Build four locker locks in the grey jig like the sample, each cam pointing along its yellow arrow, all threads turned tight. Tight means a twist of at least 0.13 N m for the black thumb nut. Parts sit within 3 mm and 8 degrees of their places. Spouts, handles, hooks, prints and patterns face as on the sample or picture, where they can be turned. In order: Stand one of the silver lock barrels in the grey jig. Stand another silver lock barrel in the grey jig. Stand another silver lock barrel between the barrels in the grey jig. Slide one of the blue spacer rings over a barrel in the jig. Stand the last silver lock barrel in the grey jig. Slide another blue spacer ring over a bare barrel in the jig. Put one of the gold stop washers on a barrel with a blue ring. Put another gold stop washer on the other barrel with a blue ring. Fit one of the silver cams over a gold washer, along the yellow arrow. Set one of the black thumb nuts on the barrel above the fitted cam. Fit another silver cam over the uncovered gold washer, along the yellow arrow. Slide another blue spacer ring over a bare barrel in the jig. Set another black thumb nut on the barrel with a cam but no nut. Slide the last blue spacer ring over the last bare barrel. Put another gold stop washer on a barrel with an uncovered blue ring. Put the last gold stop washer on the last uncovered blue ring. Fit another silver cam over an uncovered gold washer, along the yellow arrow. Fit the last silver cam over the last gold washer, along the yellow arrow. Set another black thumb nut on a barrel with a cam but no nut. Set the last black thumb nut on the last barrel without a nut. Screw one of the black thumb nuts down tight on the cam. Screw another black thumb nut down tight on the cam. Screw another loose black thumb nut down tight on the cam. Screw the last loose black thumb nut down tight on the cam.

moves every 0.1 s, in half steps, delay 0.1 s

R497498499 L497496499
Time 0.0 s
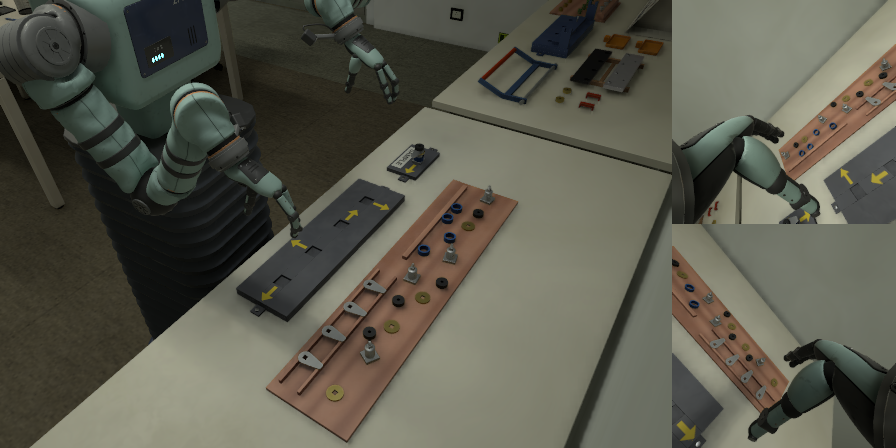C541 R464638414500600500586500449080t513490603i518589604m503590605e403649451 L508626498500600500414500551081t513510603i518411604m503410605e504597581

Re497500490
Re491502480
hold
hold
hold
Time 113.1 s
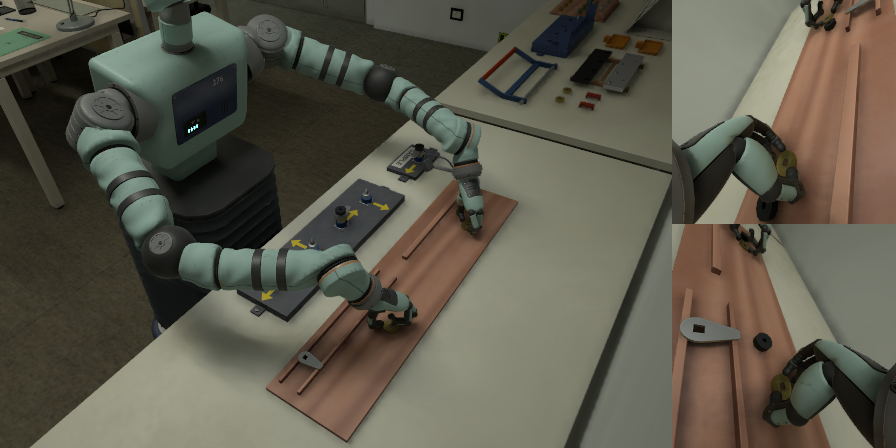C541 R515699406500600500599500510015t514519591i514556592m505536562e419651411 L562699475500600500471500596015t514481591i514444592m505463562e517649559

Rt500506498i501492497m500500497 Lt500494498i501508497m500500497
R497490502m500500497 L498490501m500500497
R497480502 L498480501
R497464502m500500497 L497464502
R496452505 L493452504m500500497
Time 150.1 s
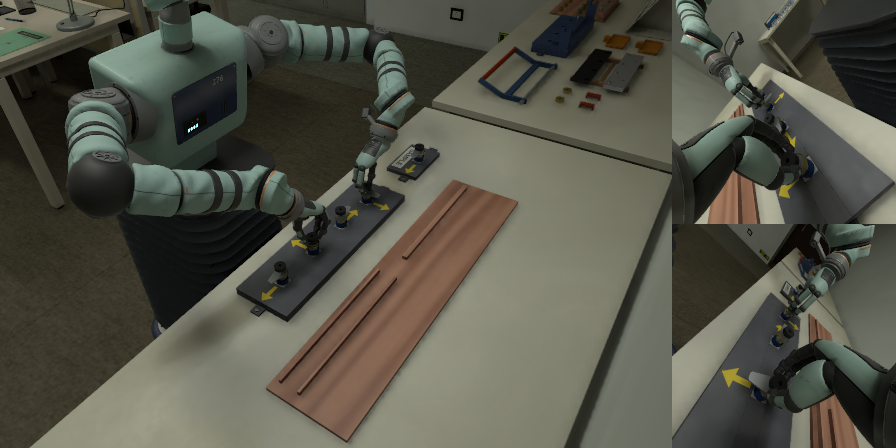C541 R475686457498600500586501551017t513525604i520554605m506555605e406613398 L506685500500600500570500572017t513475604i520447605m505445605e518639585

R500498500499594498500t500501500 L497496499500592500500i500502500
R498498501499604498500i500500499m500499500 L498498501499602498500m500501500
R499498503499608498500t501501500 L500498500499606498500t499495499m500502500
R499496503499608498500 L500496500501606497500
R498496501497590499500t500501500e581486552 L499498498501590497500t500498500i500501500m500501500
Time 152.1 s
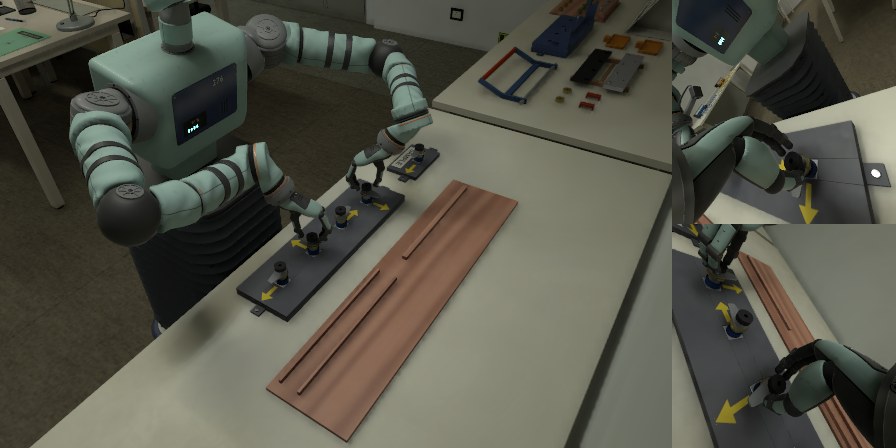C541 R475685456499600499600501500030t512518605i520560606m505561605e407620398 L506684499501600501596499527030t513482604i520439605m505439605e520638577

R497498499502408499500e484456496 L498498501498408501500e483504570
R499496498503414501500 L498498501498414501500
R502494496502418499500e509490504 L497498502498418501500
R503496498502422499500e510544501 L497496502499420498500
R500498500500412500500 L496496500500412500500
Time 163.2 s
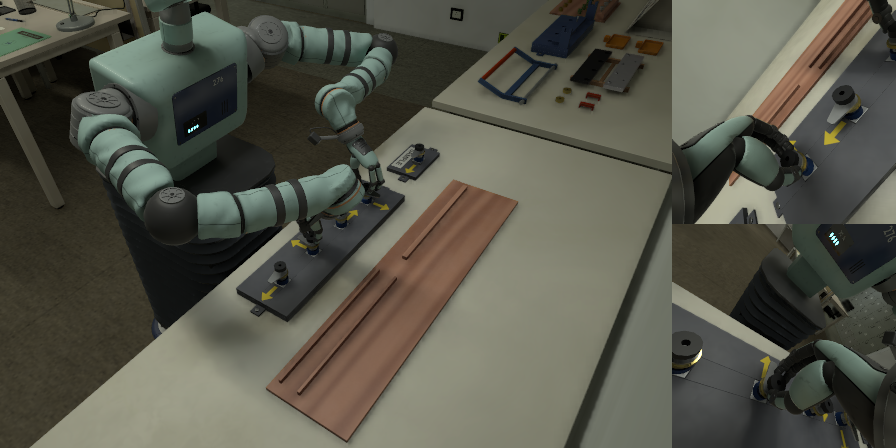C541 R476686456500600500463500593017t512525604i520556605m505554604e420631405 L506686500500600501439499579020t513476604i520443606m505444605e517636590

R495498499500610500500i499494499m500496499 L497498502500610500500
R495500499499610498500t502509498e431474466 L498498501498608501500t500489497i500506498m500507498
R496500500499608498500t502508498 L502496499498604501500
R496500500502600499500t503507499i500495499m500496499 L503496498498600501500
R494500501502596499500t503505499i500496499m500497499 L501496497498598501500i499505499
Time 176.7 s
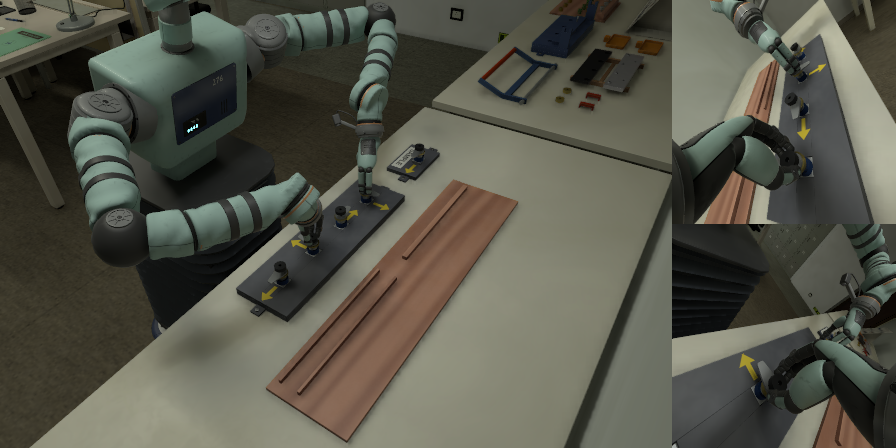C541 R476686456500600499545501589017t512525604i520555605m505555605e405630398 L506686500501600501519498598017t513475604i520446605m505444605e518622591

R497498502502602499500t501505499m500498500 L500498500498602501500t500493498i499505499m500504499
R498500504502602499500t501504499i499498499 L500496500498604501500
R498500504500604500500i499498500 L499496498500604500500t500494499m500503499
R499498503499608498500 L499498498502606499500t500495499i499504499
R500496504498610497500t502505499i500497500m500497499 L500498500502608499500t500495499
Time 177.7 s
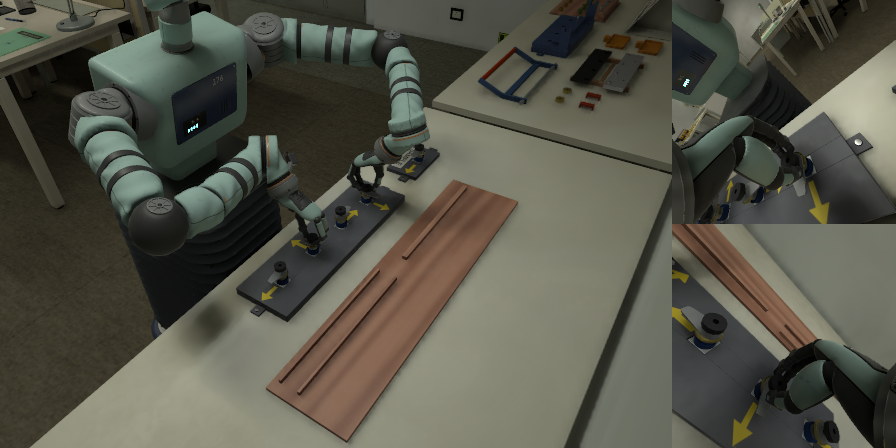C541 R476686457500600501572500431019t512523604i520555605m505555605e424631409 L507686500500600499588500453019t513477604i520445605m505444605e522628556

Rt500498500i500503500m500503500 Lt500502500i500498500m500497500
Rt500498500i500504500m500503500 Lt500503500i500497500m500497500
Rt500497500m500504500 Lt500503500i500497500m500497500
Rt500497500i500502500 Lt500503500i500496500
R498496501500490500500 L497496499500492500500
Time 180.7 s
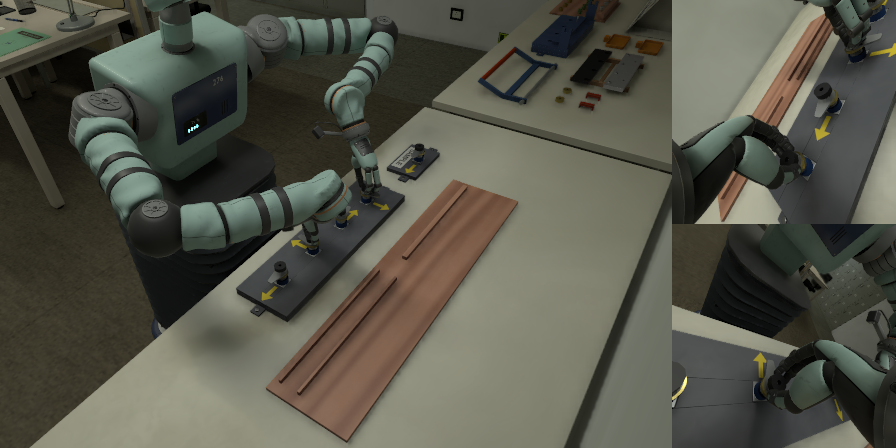C541 R476686456499600499491501600017t512525604i520555605m505554605e414633402 L506686500500600501464499593017t514474604i520446605m505444605e518626592

R497500499501600497500t502505499i500498499m500498499 L502498499498598501500t499491498i500505499
R496500500499598498500t502503499m500498499 L503498501498596501500t499491498m500505499
R496500500500600500500t501502500i500499500m500499500 L502498499498600501500t499492498i500504499
R495500503502602499500t501504500i499498500m500498500 L500496500498604501500t499493498i499503499m500504499
R496500505502604499500t501507498i499496499m500496499 L500496500501604502500t499496499i499502500m500503499
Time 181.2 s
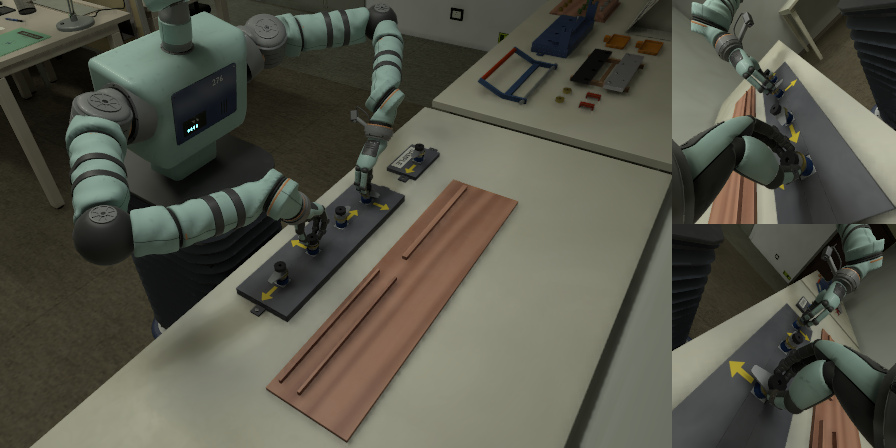C541 R475686456499600499577502564019t513524604i520556605m505555605e402627396 L506686500501600501556499583017t513475604i520446605m505444605e519626587

R498500504500604500500t502506499m500496499 L499498498500604500500t499498499i499501500m500502499e516520421
R499498503499608498500t502504499i500498500m500497499 L499498498500608500500t499499500i500501500
R499498503498610497500t502503499i500499500m500498499 L498498501502610499500m500501500
R499498503499610498500 L498498501502608499500
R500498504499600498500t500502500i500499500m500499500 L500498500501600497500
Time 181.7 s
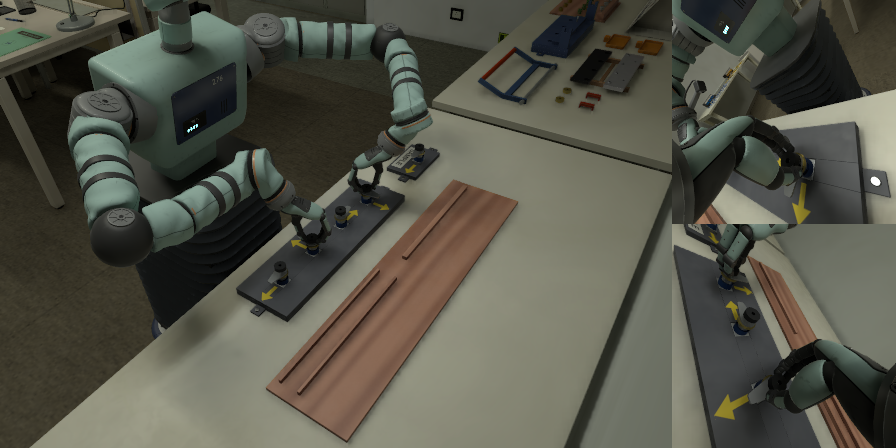C541 R476686456499600501595501469019t513524604i520555605m505555605e415633403 L506686500500600500600500497019t513477604i520446605m505444605e523629564

R500496504498578497500t500501500i500499500m500500501 L499498498501580497500t500499500i499500500
R499496503497554499500t499500500i500501500m500501500 L500498500501554497500t500501500i500499500m500499500
R498498501497526499500t500499500i500502500m500502500 L498498501501526497500t500502500i500498500m500498500
Rt501498500i500503500m500503500 L498498501502508499500t500503500i500497500m500497500
R498498501500502500500t501497500i500504500m500503500 Lt500503500i500497500m500497500
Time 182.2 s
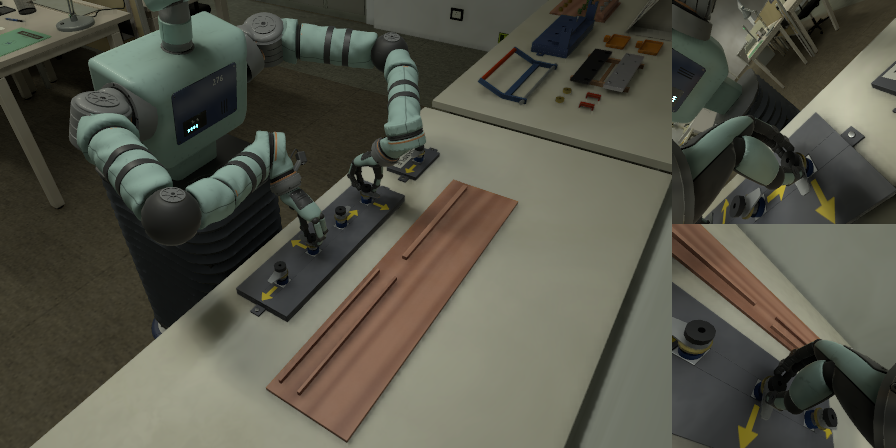C541 R476686457500600500567500426022t512522604i520556605m505556605e426630409 L507686500500600500585500447022t513478605i520445605m505443605e522628555

Rt501496500m500504500 Lt500503500i500495500
R498496501t500497500 Lt499503500m500498500
Ri500501500
R498496501500490500500i500501500 L498496501499492498500
R498494501500470500500 L498494501499470498500
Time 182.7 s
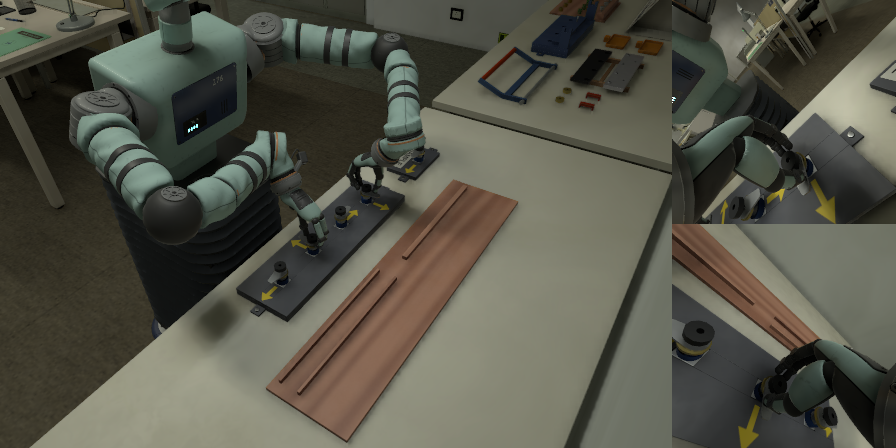C541 R476686457500600500567500426029t513518605i520560605m505561605e425630409 L507686499500600500585500447030t513482605i520439605m505440605e522628555

R496492500500446500500 L498492501500444500500
R496492500500418500500 L497492502500418500500
R496494500500398500500 L497492502500398500500e501498578
R496494500502392499500 L497494502500392500500e497492585
R496496500502390499500 L497498502498392501500
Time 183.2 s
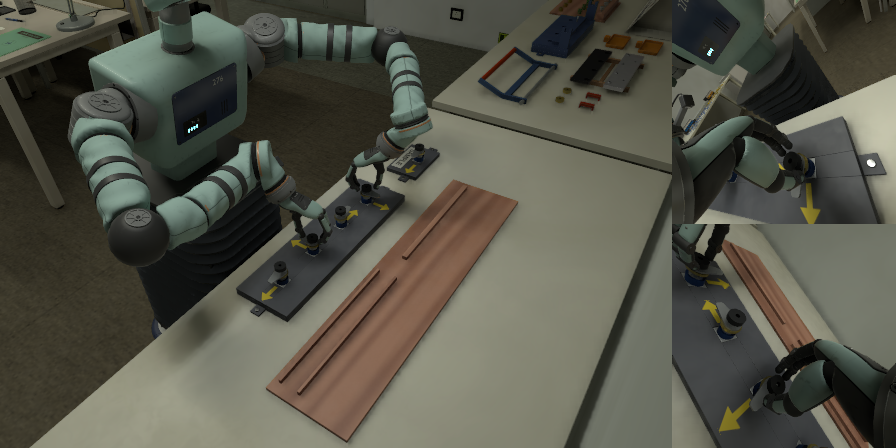C541 R475685457499600500599501487030t513518605i520561605m505561605e407634399 L507685500501600501599499515030t513482605i520439605m505439605e522628573

R496496498502392499500 L498498501498394501500
R498498497503396501500 L498498501498396501500
R501496497503398501500 L498498501499398498500
R503494498502400499500 L497498502499398498500
R503494501503402498500 L494496501498402501500
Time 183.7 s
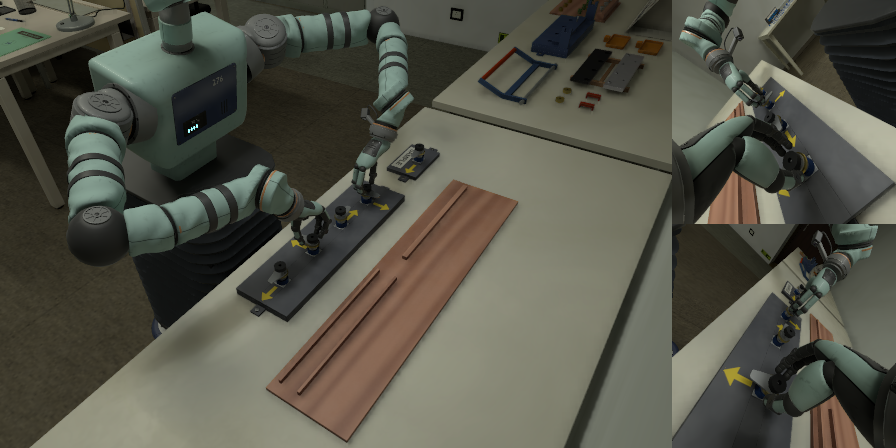C541 R475685456499600499564502576030t513518605i520561605m505561605e404629397 L507685500501600502540498592030t513482605i520439605m505439605e518621591

R499496503502402499500 L493496500498406501500
R498498501500400500500 L496498500500402500500e501538497
R500498500500396500500t500502500i500498500m500498500 L499498498497394499500t500497500i500502500m500502500
R501498502500392500500t500505500i500495500m500495500 L502498499496390498500t500494500i500505500m500505500
R499500503500392500500 L502498499499392498500m500505500
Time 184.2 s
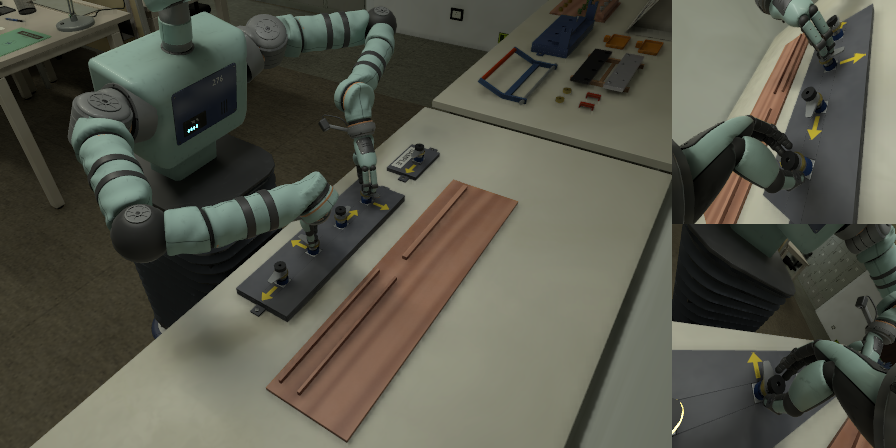C541 R476685456500600500474500596028t513519605i520560605m505560605e421633406 L506686500499600501448499585028t513481605i520440605m505440605e519629587

R498502501498410501500t500505500i500495500m500495500 L501500497501410497500t500495500i500505500m500505500
R499502498498436501500i500499500m500499500 L499502498501434497500t500497499i500501499m500502499
R497500499497482499500t500507498i499497499m500497499 L497500499501480497500t501493498i500503499m500503498
R496500500497530499500t500511497i499494498m500495498 L496500500502530499500t501488497i499505499m500505498
R496500500498570501500t500512496i499493498m500494497 L497500502503570501500t501488496i499505499m500506498
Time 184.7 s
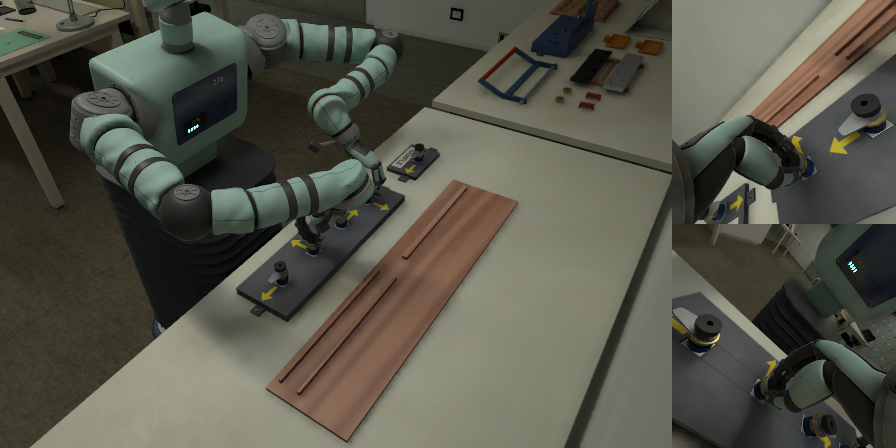C541 R476686456500600500429500570018t513525604i520555605m505556605e429632412 L506686499500600499412500548018t513475604i520445605m505444605e521633578

R496498500498598501500m500493498e435506452 L497498502502598499500t501489497i499505499e485468581
R496498500499608498500t501511497 L498498501500610500500i499506498m500507498
R497498499499608498500 L499500503500610500500
R497498499502604499500 L499498503498604501500
R497500499502598499500 L500498500498598501500
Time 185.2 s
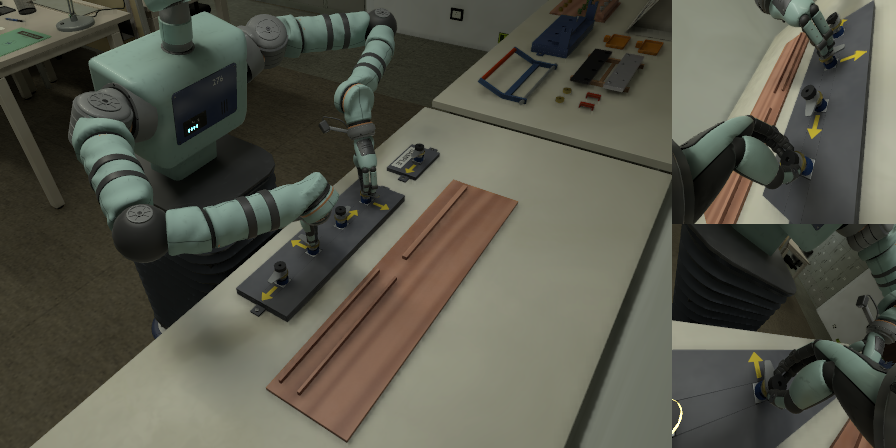C541 R476686456499600499514501599017t512525604i520554605m505555605e409632400 L506686500501600502486499599016t513474604i519446605m506445605e517623593

R497500499500596500500 L502498499498596501500
R498500501500598500500 L502498499501598502500
R497500502500602500500e480496493 L502498499501602502500
R497500502500606500500e492534502 L499498498498608501500
R498500504499612498500 L497498499498612501500
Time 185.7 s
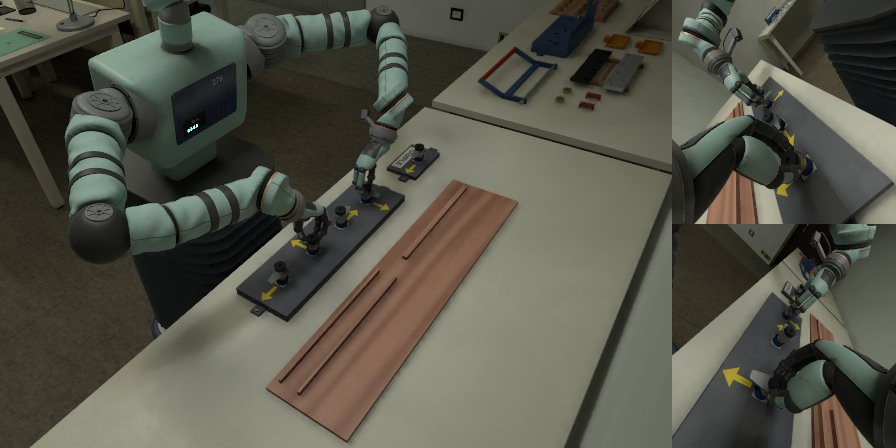C541 R475686456498600500589502546017t513525604i520554605m505555605e402631397 L507686500501600501573499569017t514475604i519446605m506445605e521626582

R499500503498616497500 L499498498500612500500t499488496i500505499m499506498
R499498503498610497500t502512497 L499498498502608499500
R499498503499586498500 L499498498502588499500
R501498502497560499500 L499498498501562497500
R498498501497532499500 L498498501501532497500
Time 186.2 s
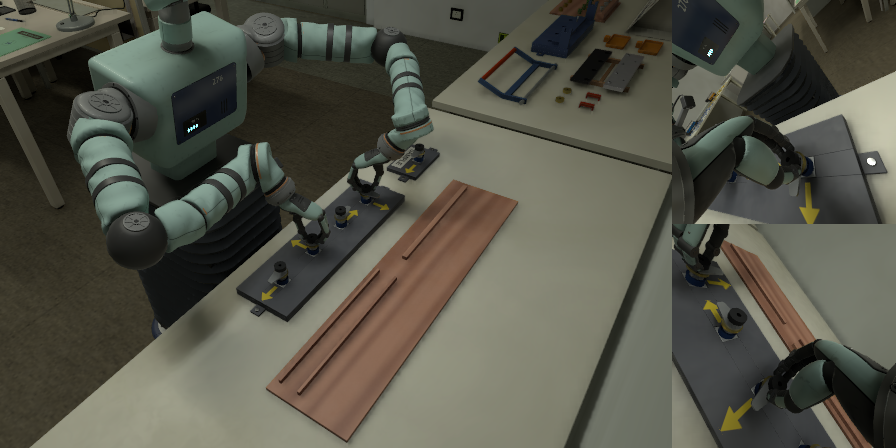C541 R476686457500600501590501456017t512525604i520554605m505555605e416636404 L507686499499600499598501482016t513474604i520446605m505445605e522629562

R498498501
hold
hold
Rt502509497i500497499m500496498 L498498501502498499500t499492498i499503499m500504499
R498498501500498500500t500502500i500499500m500499500 L498498501502496499500t500498500i500501500m500501500
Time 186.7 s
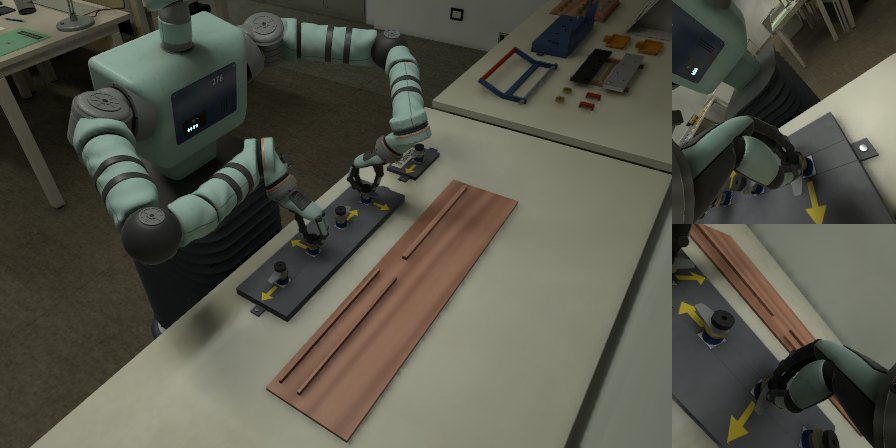C541 R476686457500600500586500448017t513525604i520554605m505555605e417636405 L507686499500600500597500474016t513474604i520446605m505445605e522629561

R498498501500496500500t500499500i500501500m500501500 L498498501499496498500t500501500i500499500m500499500
R498498501500494500500t500499500i500501500m500501500 L498498501499496498500t500501500i500499500m500499500
Rt500498500i500502500m500502500 L498498501500496500500t500501500i500498500m500498500
R498498501500494500500t500498500i500503500m500503500 L498498501500492500500t500502500i500497500m500497500
R498496501500478500500t500495500i500505500m500505500 L498494501500478500500t500504500i500496500m500496500
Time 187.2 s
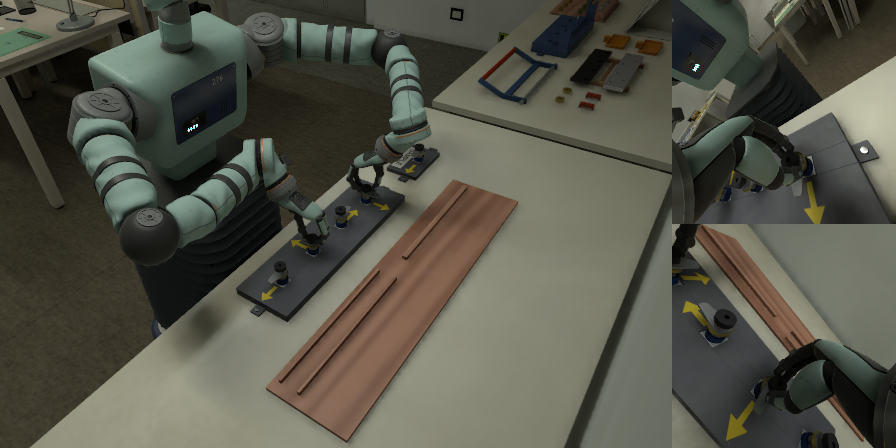C541 R476686457500600500588500452021t513523604i520556605m505557605e416636404 L507686499501600500598499478021t513477604i520444605m505443605e522629562

R497492499500460500500 L497492502500460500500
R496492500500430500500m500502500 L497492502500430500500t500503500i500498500
R496494500500402500500 L496494500500402500500t500502500i500498500e496492576
R497494499502390499500 L496494500498392501500t500502500
R498494497502390499500 L498496501497392499500
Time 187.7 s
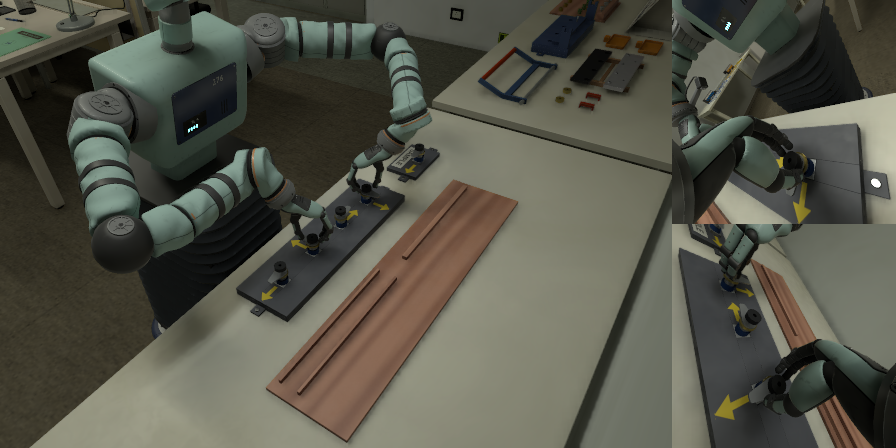C541 R475686457499600499599502513030t512518604i520560605m505561605e403633397 L506686500501600501592499540029t513481604i520440605m505439605e521627579

R499496498502392499500 L499496503499392498500
R501496497502394499500 L497498502498392501500
R501496497503398501500 L496498500498398501500
R500496500503402501500 L496496500498404501500
R500496500502402499500 L495496499498404501500e496524509
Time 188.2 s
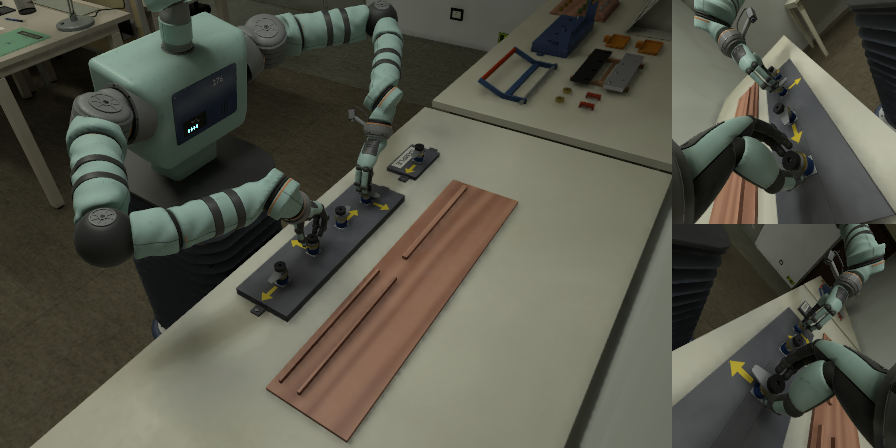C541 R476685456499600499543501590030t512518604i520560605m505561605e407632399 L506685500500600502516498599030t513482604i520439605m505439605e518620592

R499496503502398499500 L497498499499398498500
R499498503500394500500t500505500i500497500m500496500 L500498500499392498500t500496500i500504500m500504500
R499500503498390501500t500506500i500496500m500495500 L499498498499388498500m500505500
R500502500498396501500 L501500497499396498500t500496500i500504500
R500502500500418500500t500504500i500496500m500496500 L501500497500418496500t500496500i500504500m501500500
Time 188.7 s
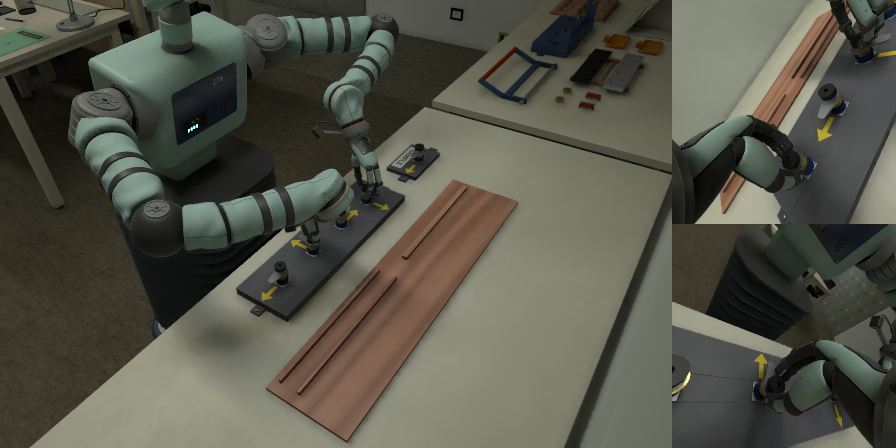C541 R476685456500600501447499585022t513522604i520558605m505557605e427633411 L506686500499600500426499567024t513479604i520442605m505443605e521631580

R498502501497452499500t500499500i500501500m500499500 L497500499501452497500i500504500
R496500500497502499500t500504499i499498500m500498499 L496500500501502497500i500501500m500502500
R496498500497548499500t501509497i499496499m500497498 L496500500502544499500t501493498i499502499m500506498
R495498499498582501500t501513496i499494499m500495498 L497500502503576501500t501490497i499504499m499507498
R495498499500600500500t502511497e430508451 L498498501502594499500t501489497i499505499m500506498
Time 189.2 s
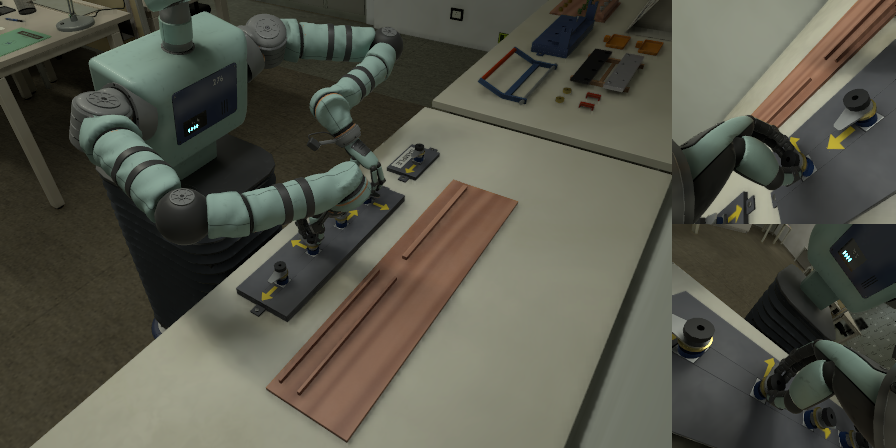C541 R476686456500600500444500583017t512525604i520556605m505555604e424634409 L506686499500600500422500563018t513476604i520445605m505445605e520631583

R495498499499606498500t502511497i499494498m500494498 L498498501500602500500
R496498500500606500500 L498498501500602500500t500489497i499507498m500506498
R496500500502606499500 L498498501500598500500
R496500500501598497500 L500498500499590503500
R497498502502578499500 L502498499498572501500
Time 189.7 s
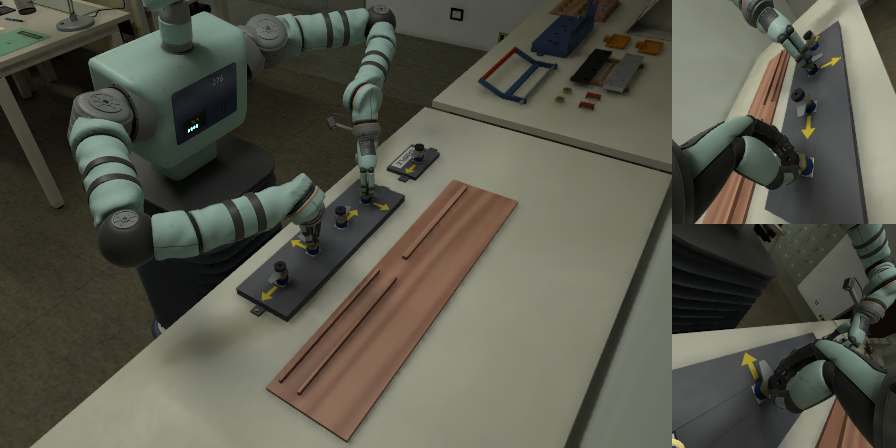C541 R476686456499600499538501592016t511526604i520555605m506554604e405632398 L506686500501600501504499600017t513475604i520445605m505446604e518622592

R497498502502554499500 L500498500498552501500t499490497
R497496502502528499500 L498496501500528500500t499493498i500504499m500503499
Rt504510498i500496500m499495499
Rt504507499i500497500m499497500
Rt504508498m499496499 Lt498491498i499505499m500504499
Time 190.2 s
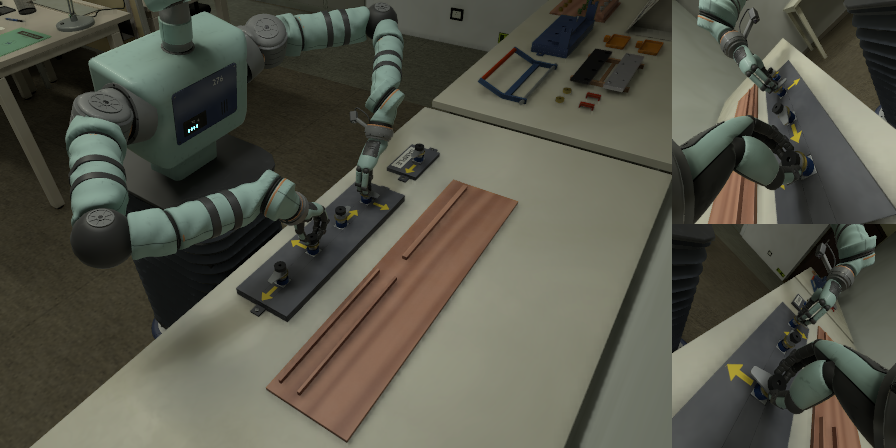C541 R476686456500600500567500575017t511525604i520555605m505554605e402630397 L507686500500600500535500594018t514476604i520445605m505446605e518622591

R498498501500506500500t504511497i499495499m500495498 L497498499500506500500t498489497i499506499m500505499
R498500501500528500500 L497496499500522500500t498488497
R497500502498554501500t505512496i499495498m500495498 L496496500500540500500
R495500503498578501500 L498498501500558500500t498492498i500505499m500503499
R498500504499590498500 L500498500500570500500
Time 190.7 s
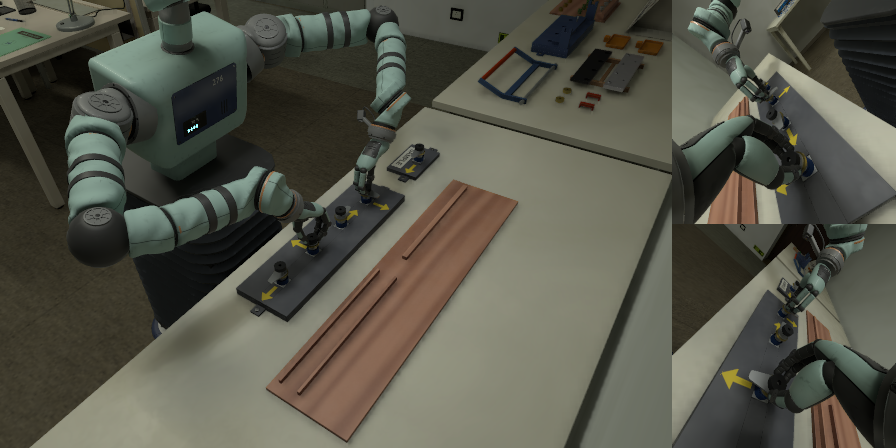C541 R475686456499600500589501545016t511526604i520555605m505554604e401629397 L506686500500600500561500580017t513475604i520445605m505446605e519625587

R500498504499582498500t505511497 L499498498500578500500m500504498
R499498503499562498500 L499498498500578500500t498490497i499506498e513514435
R499498503499534498500 L499498498500566500500t497489497i499506498m500505498
R499498503500512500500 L497498499499548498500t496488496
L498496501501524497500t495488496i499507498
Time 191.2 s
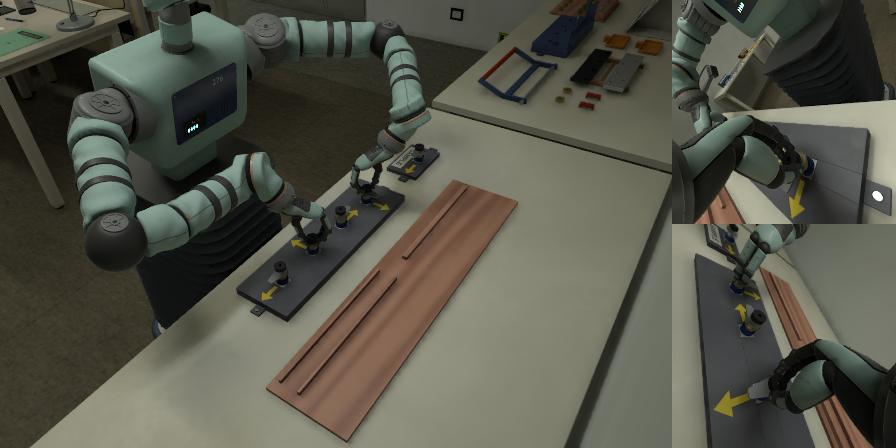C541 R476686457500600500600500500016t510526604i520555604m505554604e406633399 L507687499500600499596500528016t516475604i520446605m504448605e522629574

Rt508512496 L498496501502508499500t494488496
Lm501504499
hold
R498498501500504500500 L498498501499504498500
R498498501500516500500 L498498501499522498500t493489496
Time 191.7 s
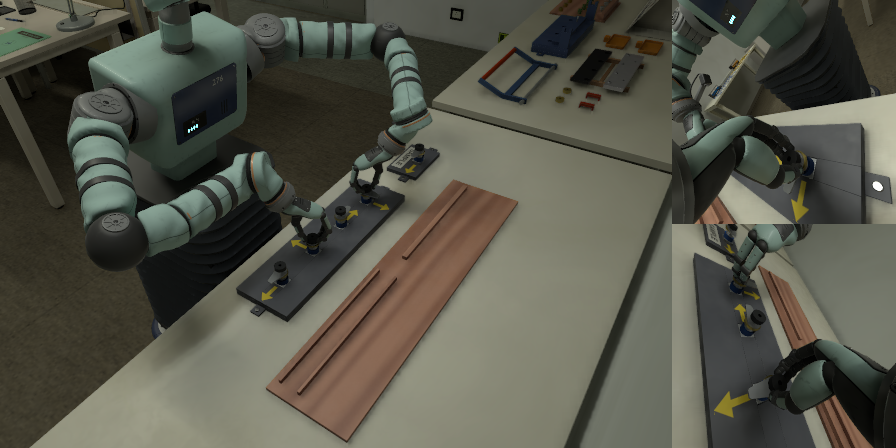C541 R476686457500600500600500499016t510526603i520555604m505555605e406633399 L507686499500600500597500524016t516475604i520445605m505447605e522629573

R498498501499532498500t509511497m500494498 L498498501500540500500
R498498501500550500500 L497498499500548500500
R499498503500562500500 L497498499502546499500
R501498502499556498500 L498498501502528499500
R501498502499540498500 L498498501500510500500
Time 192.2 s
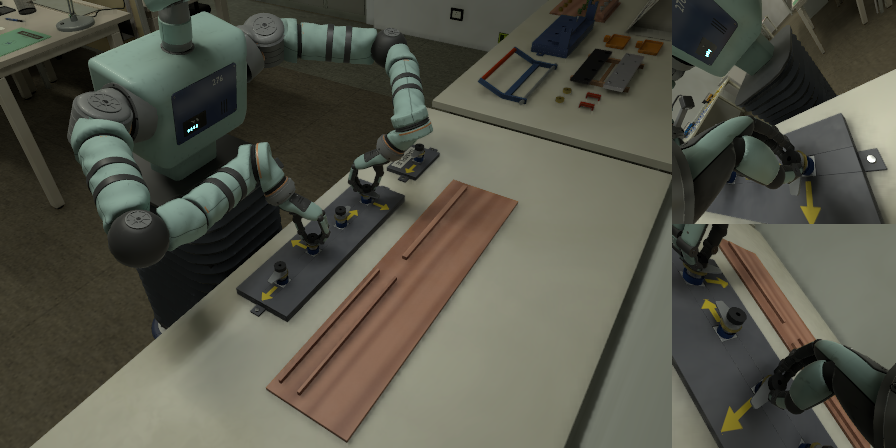C541 R476686457500600500590500457016t510526604i520555604m506555605e415635403 L507687499500600500599500489016t516475604i520446605m505447605e523629564

R499498503500522500500
hold
hold
R498498501498520501500t511514496i498494499m499492498 L499498498502518499500t491487496m500506498
R501498502498536501500t511516495m499492497 L499498498500534500500i499507498
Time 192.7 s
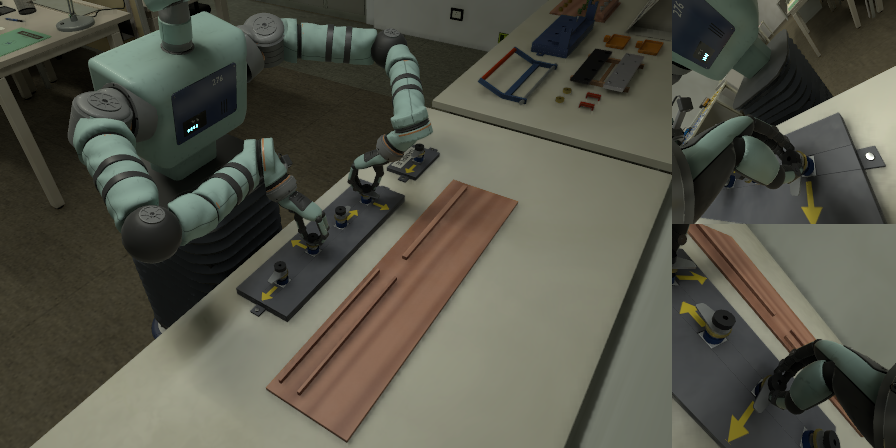C541 R476686457500600500583500444016t510526604i520555605m506555605e419635406 L507686499500600500599500483016t516475604i520446605m505447605e522629562

R501498502500540500500i498493498m499491497 L499498498500540500500t491486495m500506497
R501498502500538500500 L498498501500538500500
R500498500500524500500i499494498 L497498499499524498500t491488496
hold
hold
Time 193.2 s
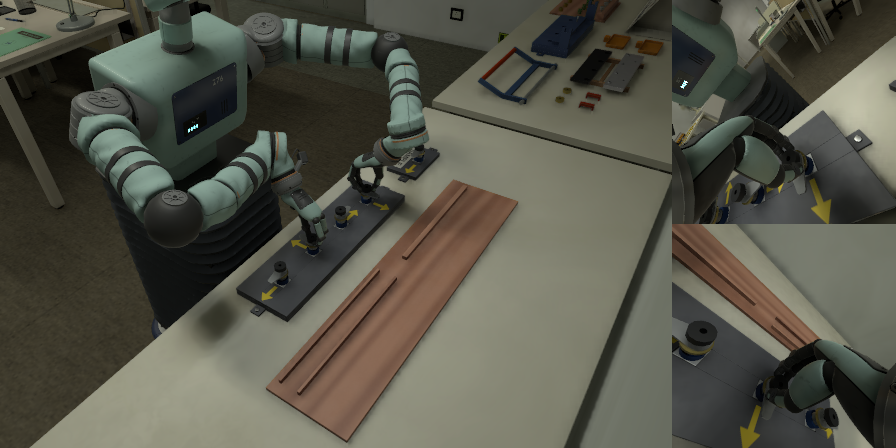C541 R476686457500600500567500425016t513526604i520553604m505555605e426632410 L507686499500600500592500460015t517474604i520445605m505447605e522629557

R497498499500500500500t506512496i499497499m500493497 L498496501502500499500t494491497i500506498m500504498
R496496498500498500500t502504499i500499500m500497499 L499496503502498499500t497497499i500502499m500501499
R496496498500496500500t500499500i500501500m500501500 L499496503500496500500t500501500i500499500m500499500
R497498499500496500500t500499500i500501500 L499496503500496500500i500498500m500499500
R498498501500496500500t501499500i500502500m500502500 L498498501500496500500t499502500i500498500m500498500
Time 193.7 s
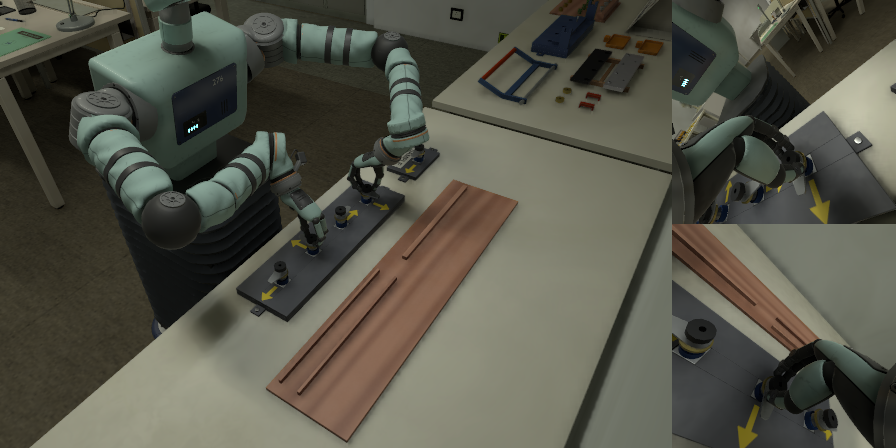C541 R476686457500600500569500428019t512523604i520554604m505557605e425632409 L507686499500600500593500463018t518475604i520444605m504445605e522629558

R498496501500494500500t501498500i500503500m500503500 L498498501t499503500i500497500m500498500
R497494499500480500500t501496500i500505500m500504500 L498496501500498500500t498506500i500494500m500493500
R496492500500460500500i500503500 Lt497507500m501493500
R496494500502430499500t500497500 Lt497506500
R496494500502402499500t500498500i500501501e414508455 Lt497504500
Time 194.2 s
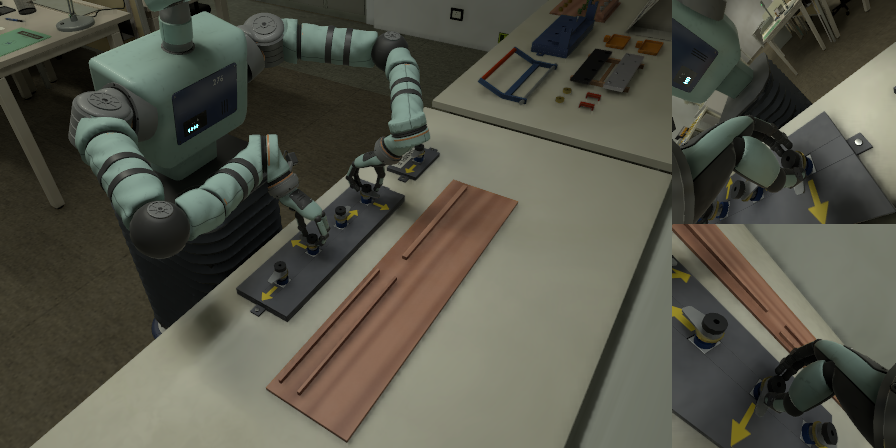C541 R476686457499600500589501454027t513520604i520558604m505561605e416636404 L507686499500600500593500464032t515482604i520438605m505438605e522629559

R495494499500388500500i500502501
R496496498502386499500t500503501i500500501m500497500
R499500498502390499500t500505500i500495500m500495500
R500500500502396499500m500495500
R500498500503412498500t500502500i500497500
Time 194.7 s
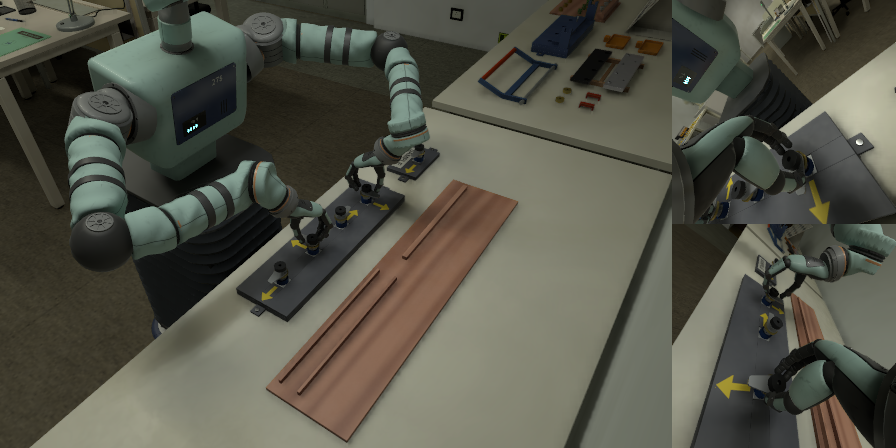C541 R475686456499600499585502553022t513522604i520557606m505557605e401630397 L507686499500600500593500464034t513484604i520438605m505437605e522629559

R502498499503434498500t500504499i500499499m500499499
R499500503502478499500t501510497i499496498m500497498
R497500502500524500500t501516495i499492498m500494497
R497500502499562503500i499492498
R496500505499586503500i499491498m500494498
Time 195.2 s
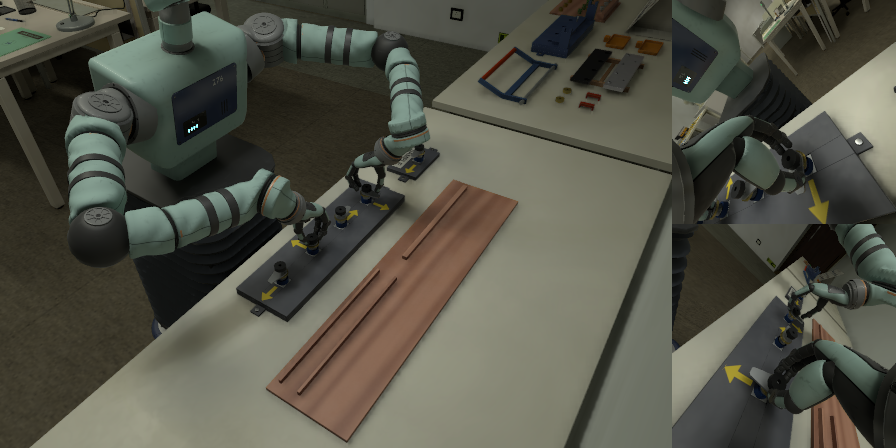C541 R475686456499600500582501557017t511526603i520556605m505555604e401628396 L507686499500600500593500464034t513484604i520438605m505437605e522629559

R499498505499582498500t503514496m500493498
R500498504501564497500t506513496
R501496502501538497500t509514496m499492497 L498498501
hold
Rt512514496
